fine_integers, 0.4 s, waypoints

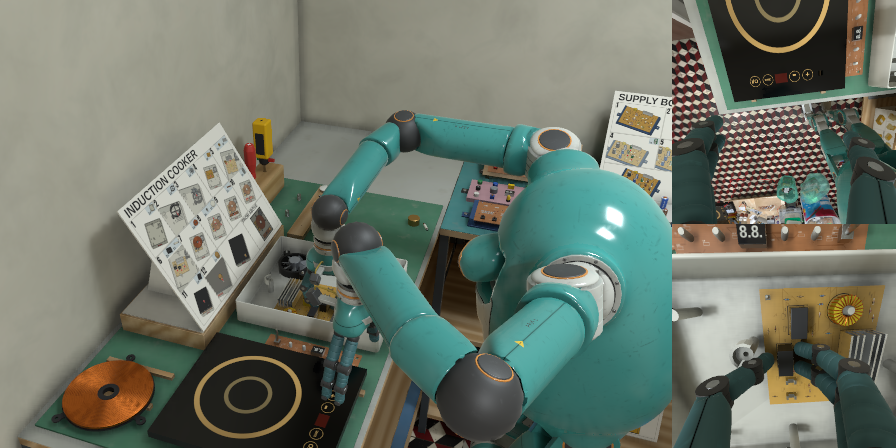R 475 -28 41, 4 0 -100, 100 -6 4, 21, tips 0 -19 146, 12 19 147, -12 18 147. L 346 289 198, 0 -1 -100, -26 -96 1, 126, tips 0 75 145, 12 -74 147, -12 -74 147. Base. Camera 205 1040 976, 19 -81 -55, -97 -23 1
47450,-2767,4126,22711,21303,426,2097,0,-1925,14565,1151,1918,14702,-1152,1845,14679,34592,28913,19783,31060,-4165,-48,12610,0,7514,14544,1151,-7405,14655,-1151,-7405,14655,0,0,0

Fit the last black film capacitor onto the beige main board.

47436,-2758,5291,22709,21304,431,2367,0,-2033,14559,1151,2017,14700,-1151,2004,14693,34606,28949,19751,31119,-3998,-75,12610,0,7514,14545,1152,-7405,14655,-1151,-7405,14655,-52,-43,-3
